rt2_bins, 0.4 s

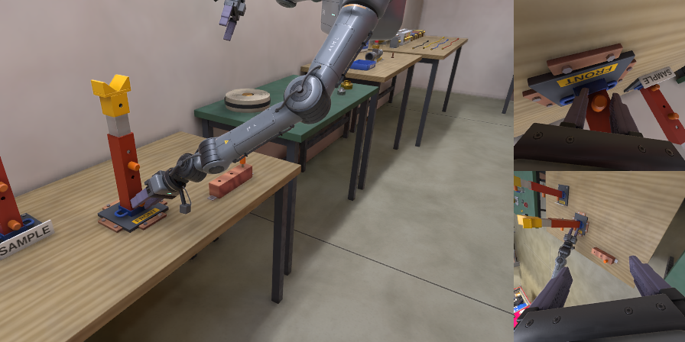R 422 -228 480, 31 53 -79, -10 -81 -58, 94. L 675 302 53, 78 -15 -61, 53 68 50, 36. Base. Camera 391 1250 629, -5 -89 -45, -100 6 1

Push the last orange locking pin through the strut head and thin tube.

0 128 128 128 128 128 128 0 105 141 129 127 133 125 156 128 128 128
